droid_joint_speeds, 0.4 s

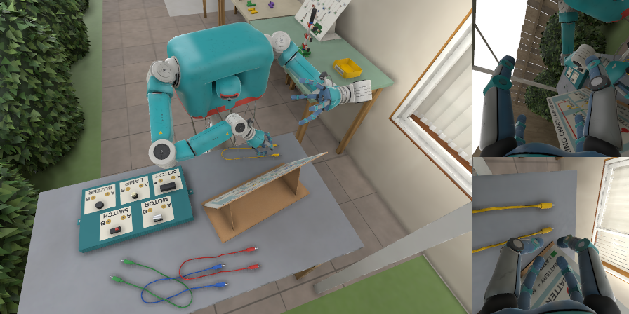R joints 61 34 -64 120 50 -61 72, 388 38 78, 25 63 -74, 85 22 48, 33, tips 0 -23 123, 23 0 123, 0 23 123, -23 0 123. L joints 57 32 -10 90 125 -81 20, 454 89 361, -28 -96 -7, -86 28 -42, 126, tips 0 73 123, 73 0 123, 0 -73 123, -73 0 123. Torso joints 369. Base. Camera 886 -419 880, -51 31 -80, 48 88 3

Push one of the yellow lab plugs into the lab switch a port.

[0.00, -0.21, -0.08, -0.24, -0.11, 0.05, -0.03, 0.74, 0.000, 0.000, 0.000, 0.000, 0.000, 0.000, 0.000, 0.000, 0.000, 0.000, 0.000, 0.000, 0.00, 0.00, 0.00, 0.00, 0.00, 0.00, 0.00, 0.00, 0.000, 0.000, 0.000, 0.000, 0.000, 0.000, 0.000, 0.000, 0.000, 0.000, 0.000, 0.000, 0.000, 0.000, 0.000, 0.000]
